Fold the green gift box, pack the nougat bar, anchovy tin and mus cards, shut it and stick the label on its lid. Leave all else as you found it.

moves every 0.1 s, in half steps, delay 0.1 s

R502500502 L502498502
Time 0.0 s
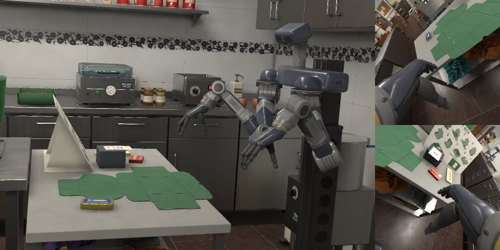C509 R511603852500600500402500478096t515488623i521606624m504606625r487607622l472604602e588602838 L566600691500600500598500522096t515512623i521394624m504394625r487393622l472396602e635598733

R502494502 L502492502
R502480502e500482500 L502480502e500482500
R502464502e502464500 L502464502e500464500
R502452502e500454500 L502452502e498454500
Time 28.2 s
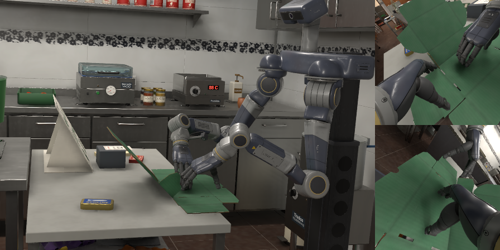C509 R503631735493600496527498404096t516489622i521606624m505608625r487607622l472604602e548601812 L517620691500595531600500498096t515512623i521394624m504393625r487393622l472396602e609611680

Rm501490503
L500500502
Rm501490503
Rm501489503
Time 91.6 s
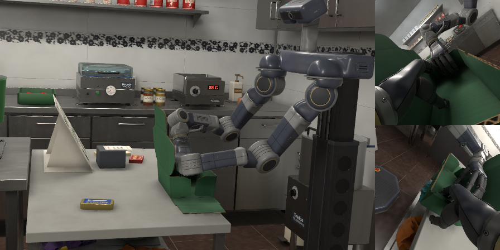C509 R504629756500600500525500403055t515512624i521582626m504582625r488581622l473582610e549593831 L498622728484579559520561423096t516506623i521395624m504394625r487393622l472396602e573597714

Rm500499500
Rr500499500 Lt501502499
R502480498t500502500
R500448498
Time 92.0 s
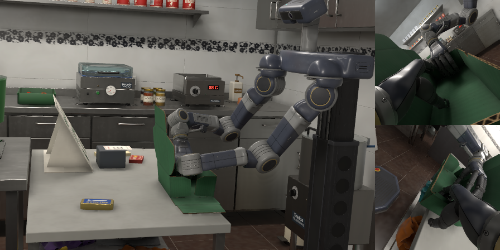C509 R504628756500600500525500403059t515509625i521583626m504583626r487584622l472586610e549593831 L498622728484579559520561423096t516506623i521395624m504394625r487393622l472396602e573597714

R498428498
R498422500 Lt501503500
R497430508
R491444521l500502499 Lt501502500
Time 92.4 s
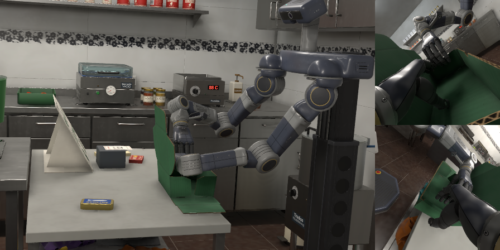C509 R504614756500600501525500403057t515511625i521583626m504583626r487584622l472583610e544589832 L497622728484578560520562424096t516507623i521385620m504394625r487393622l472396602e573597714

R479460531e485474518 Lt499503501i500515507
R463476533l500502499 Lt499504501i500523511
R460490526l500497500 Li502530514
R482512509l500499500 Lt499507498i500505502
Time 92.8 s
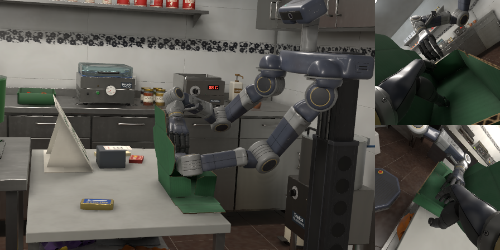C509 R498607762500600501525501403057t515511625i521583626m504583626r487584622l472587609e540583835 L498622728484578560520562424096t515506625i521395625m504394625r487393622l472396602e573597714

R496516499 Lt500509498i500496499
Lt499510497
R502502498 Lt499512496
Lt499513496i500497499
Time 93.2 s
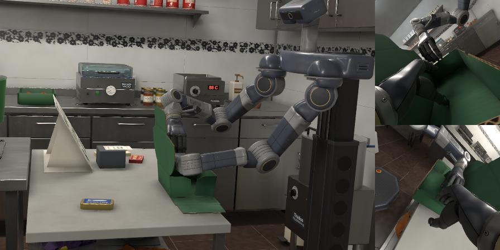C509 R496610763500600500525500403057t515511625i521583626m504583626r487584622l473586609e540584835 L498622728484579559520561424095t516505625i521397625m504394625r487393622l472396602e573597714

Lt499514495
R504502501 Lt499515495
R503506505 Lt499515495
R503512507 Lt499516494
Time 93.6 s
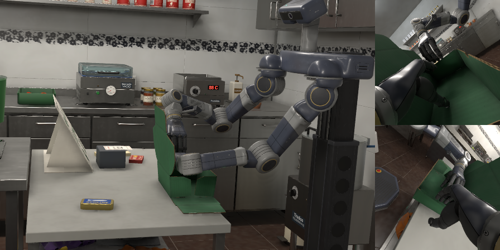C509 R497610763500600499525499403057t515511625i521583626m504583625r487584622l473586609e541584835 L498622729484579559520561424096t515507624i521394624m504394625r487393622l472396602e573597714

R503520505 Lt499516494
R501528504i500500499m500499500 L502498498t500517493
R501534504 L502482500t500516493
R501538506m500499502 L512458490504490486500
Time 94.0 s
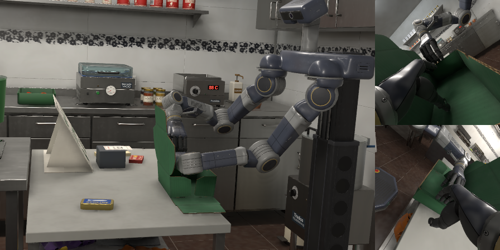C509 R497611763499600497525497403058t515511625i521584625m504584623r487584622l473586609e542585835 L498621728484579559520561423096t515519620i521394624m504394625r487393622l472396602e573597714

R501538508i500499500 L527436470506474462500t500495502e511500524
R500536510m500498504 L544434452508462447500t500489505e515502520
Ri500498501m500499505 L553444441509460443500e525516498
R499526508i500498501 L558458436511460443500t500493503e532530473
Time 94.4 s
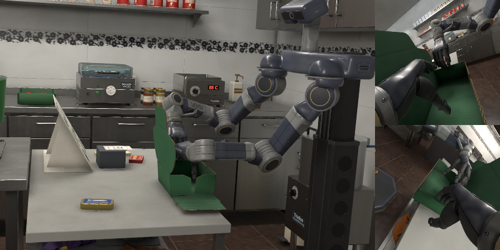C509 R497612763499600495525495403057t515511625i521584625m504581620r487584622l473586609e544587835 L506608721494579561552554434096t515516621i521394624m504394625r487393622l472396602e575597718

R499512504m501501507 L558468434513460443500e538534461
R502492502m500506508 L562476435515460444500e539532455
R502476502i500501500m500508507 L564484435517458444500e541530454
R504474501m500508505 L566490437517458444500e538522461
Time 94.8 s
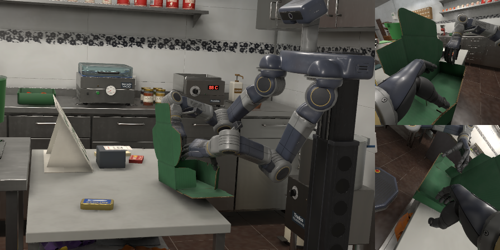C509 R496611764500600498525498403056t515511625i521583626m504581627r487584622l473586609e542586835 L519602706507573568587529461096t514511623i521394624m504394625r487393622l472396602e583604710

R504482499m500504501 L564494439516458446500e541518458
Rm500500498 L559500442518460448500e550520451
Rm500498497 L554508447517462452500e554518449
Rm500498497 L548510453517464456500e551514457
